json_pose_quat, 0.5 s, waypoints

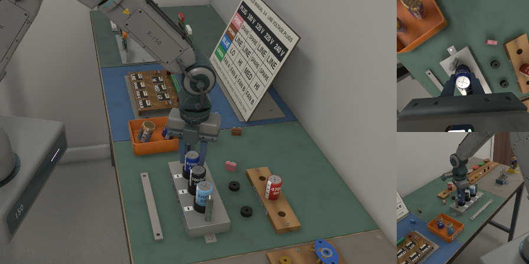R 526 101 928, 0 0 -100, 100 -5 0, 34. Base. Camera 620 -697 1592, -8 80 -59, 99 14 4
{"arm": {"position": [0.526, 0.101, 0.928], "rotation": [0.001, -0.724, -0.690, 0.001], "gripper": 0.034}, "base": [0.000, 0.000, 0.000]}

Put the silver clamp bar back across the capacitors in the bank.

{"arm": {"position": [0.526, 0.101, 0.931], "rotation": [0.005, -0.724, -0.690, 0.003], "gripper": 0.046}}
